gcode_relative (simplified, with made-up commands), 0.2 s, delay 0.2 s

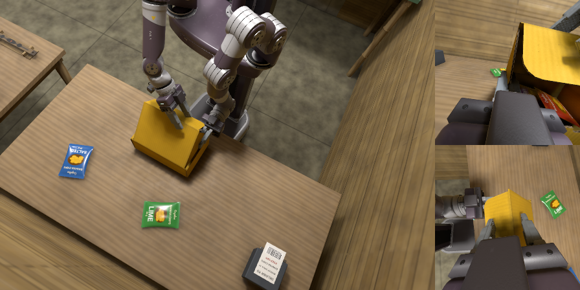R 415 101 216, 11 59 -80, 96 15 24, 57. L 421 179 124, 99 10 8, 10 -99 -3, 6. Base. Camera 778 423 1114, -37 -17 -91, -58 81 8

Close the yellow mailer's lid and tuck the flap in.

T1 G91 G1 X-6.1 Y-0.6 Z3.3 A0.0 B0.3 C-0.1 S57.6
T2 G91 G1 X0.4 Y0.3 Z-0.3 A0.0 B0.0 C0.0 S4.3
